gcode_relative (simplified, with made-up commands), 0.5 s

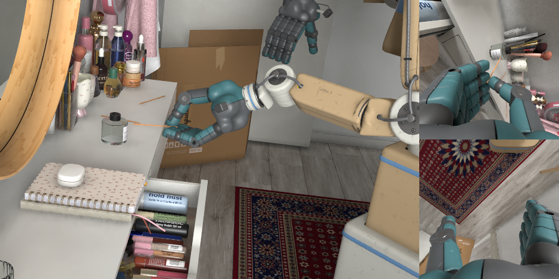R 662 -241 93, 0 0 -100, 0 100 0, 156, tips 0 -96 181, 43 93 184, 14 93 184, -14 93 184, -43 93 184. L 414 457 50, 69 51 -51, 55 9 83, 0, tips 0 11 180, 43 -10 183, 14 -10 183, -14 -9 183, -43 -9 183. Camera -623 1373 605, 66 -65 -39, -67 -74 11

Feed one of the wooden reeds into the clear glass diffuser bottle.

T2 G91 G1 X16.4 Y-7.1 Z32.2 A-13.3 B-7.9 C12.4 S0.0
